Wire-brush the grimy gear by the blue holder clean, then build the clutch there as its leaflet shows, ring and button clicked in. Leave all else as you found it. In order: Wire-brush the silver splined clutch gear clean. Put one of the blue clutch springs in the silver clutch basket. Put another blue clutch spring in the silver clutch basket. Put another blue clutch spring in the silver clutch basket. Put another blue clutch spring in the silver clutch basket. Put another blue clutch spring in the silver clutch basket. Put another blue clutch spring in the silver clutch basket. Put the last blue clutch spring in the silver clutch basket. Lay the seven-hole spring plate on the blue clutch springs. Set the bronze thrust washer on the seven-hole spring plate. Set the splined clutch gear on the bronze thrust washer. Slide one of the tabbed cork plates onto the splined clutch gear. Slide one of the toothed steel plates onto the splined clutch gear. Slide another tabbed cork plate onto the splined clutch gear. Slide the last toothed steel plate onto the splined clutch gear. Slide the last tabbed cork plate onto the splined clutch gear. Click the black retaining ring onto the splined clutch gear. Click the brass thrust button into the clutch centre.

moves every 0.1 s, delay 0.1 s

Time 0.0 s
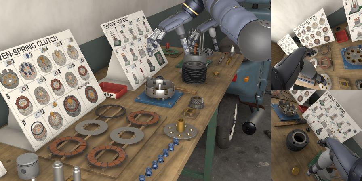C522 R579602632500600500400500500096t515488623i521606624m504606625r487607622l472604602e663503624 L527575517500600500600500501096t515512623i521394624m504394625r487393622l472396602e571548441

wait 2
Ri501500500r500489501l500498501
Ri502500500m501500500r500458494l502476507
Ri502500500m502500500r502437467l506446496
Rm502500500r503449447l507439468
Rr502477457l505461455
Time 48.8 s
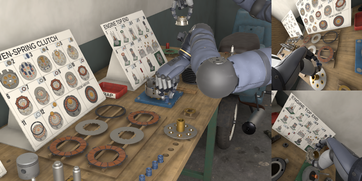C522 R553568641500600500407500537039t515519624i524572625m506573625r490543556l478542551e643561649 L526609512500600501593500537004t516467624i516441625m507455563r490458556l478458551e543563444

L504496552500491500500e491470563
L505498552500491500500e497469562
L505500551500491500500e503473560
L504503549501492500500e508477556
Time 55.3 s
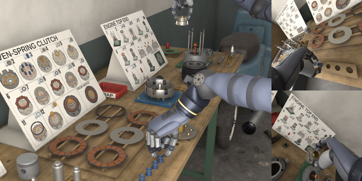C522 R553568641500600500407500537038t514519624i524572625m506573625r490543556l478542551e643560649 L516625444500600500600500509010t515471624i515435626m506457574r490459566l479461560e596564386

hold
hold
Rt503528493 Lt500497501i500505500
Li501506500
Lt500496500i501506500
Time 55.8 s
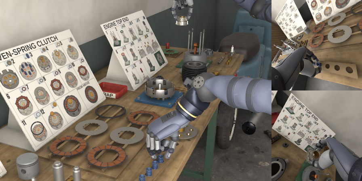C522 R554568641500600500407500537039t514519624i524572625m506573625r490543556l478542551e643560649 L516626444499600500600501509007t515469625i515438626m506457574r490459566l479461560e596563386

Lt500494500i501506500
Lt500496500i500501500
Lt501496499i501506498l500500499
Lt501492497i501510496m500500497r500500497l501500498
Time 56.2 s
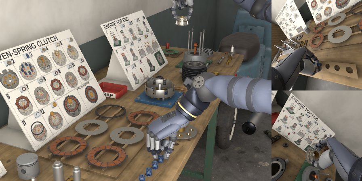C522 R554568641500600500407500537039t514519624i524572625m506573625r490543556l478542551e643560649 L516626444499600500600501509004t515467625i516440626m506457574r490459566l479461560e596563386

Lt501490496i502512496l501500497
L500499500t501488496m500500497r500500497
Rt504529492m500486495 L500491503m500500497r500500497l501499497
L500482508500502500500m500500497
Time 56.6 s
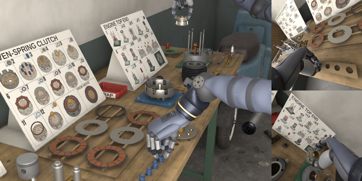C522 R553568641500600500407500537039t514519624i524572625m506573625r490543556l478542551e643560649 L516624444500600500600500509003t515467624i516442626m506456570r490459562l479461556e595563387

L500480521500507500500i501511496m500500497r500500497l500500498
L500482534500511500500m500500497r500499497l500500498
L500485544500514500500
L500487549500515500500m500500497r500499497l500499498e469487515
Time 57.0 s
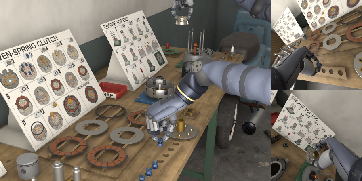C522 R554568641500600500407500537039t514519624i524572625m506573625r490543556l478542551e643560649 L516616458499600500600501494003t515467624i516442625m506456567r490459559l479461554e588561390

L500489551500516500500
Re500499501 L500490551500516500500m500500497r500499498l500499498e466482522
L500492551500516500500e467480524
L499492551501517500500
